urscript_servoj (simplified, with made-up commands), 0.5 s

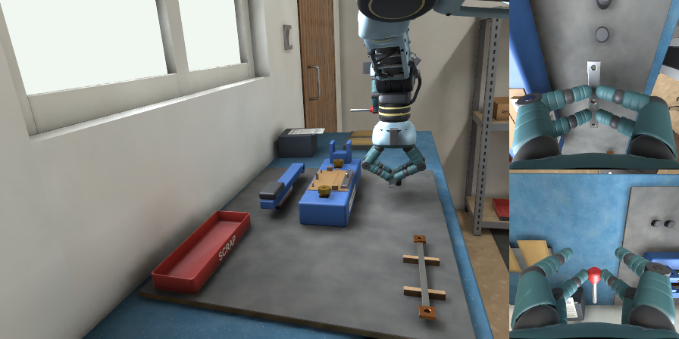R joints 123 36 -127 101 -66 71 128, 482 -162 164, 0 0 -100, -24 97 0, 57, tips 19 -37 131, 19 37 131, -19 16 131, -19 -16 131. L joints 107 32 -124 118 -90 62 -85, 386 106 49, 1 0 -100, -97 -23 -1, 4, tips 19 10 109, 19 -10 109, -19 -10 109, -19 10 109. Torso joints 682. Base. Camera 195 865 336, 56 -77 -30, -82 -56 -10
right: servoj([2.1550, 0.6333, -2.2184, 1.7699, -1.1518, 1.2314, 2.2413])
right: rq_move(124)
right: set_thumb([0.019, -0.037, 0.131])
right: set_index([0.019, 0.037, 0.131])
right: set_middle([-0.019, 0.016, 0.131])
right: set_ring([-0.019, -0.016, 0.131])
left: servoj([1.8668, 0.5651, -2.1688, 2.0671, -1.5642, 1.0762, -1.4784])
left: rq_move(246)
left: set_thumb([0.019, 0.010, 0.109])
left: set_index([0.019, -0.010, 0.109])
left: set_middle([-0.019, -0.010, 0.109])
left: set_ring([-0.019, 0.010, 0.109])
set_torso([0.682])
set_base([0.000, 0.000, 0.0000])

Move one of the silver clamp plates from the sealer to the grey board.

right: servoj([2.1547, 0.6329, -2.2180, 1.7687, -1.1516, 1.2313, 2.2405])
right: rq_move(123)
right: set_middle([-0.019, -0.001, 0.124])
right: set_ring([-0.019, 0.001, 0.124])
left: servoj([1.7719, 0.5213, -2.2139, 2.0258, -1.6629, 1.0086, -1.4303])
left: rq_move(255)
left: set_thumb([0.019, 0.005, 0.106])
left: set_index([0.019, -0.003, 0.104])
left: set_middle([-0.019, -0.003, 0.105])
left: set_ring([-0.019, 0.003, 0.104])
